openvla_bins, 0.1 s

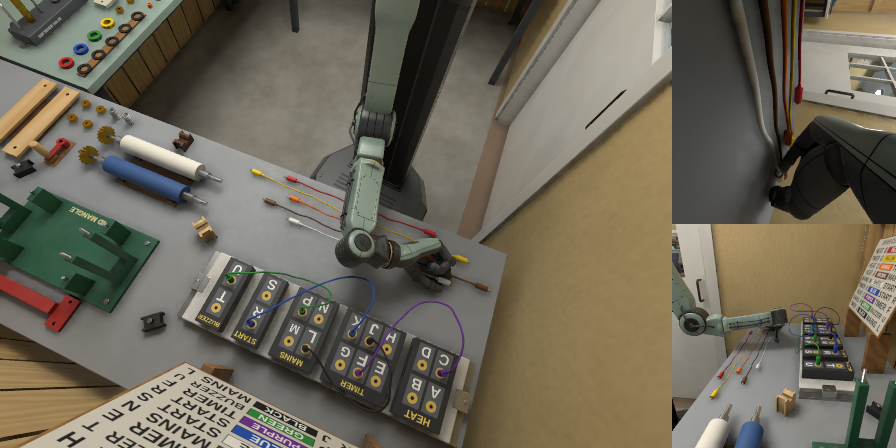R 261 139 862, 64 73 24, 66 -68 31, 11, tips 19 35 149, 21 78 150, 8 52 89, -14 48 79. Base. Camera 852, 2 -41 -91

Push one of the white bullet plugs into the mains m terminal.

128 128 128 128 128 128 25 128 128 128 128 128 128 128 128 128 128 128 128 128 128 128
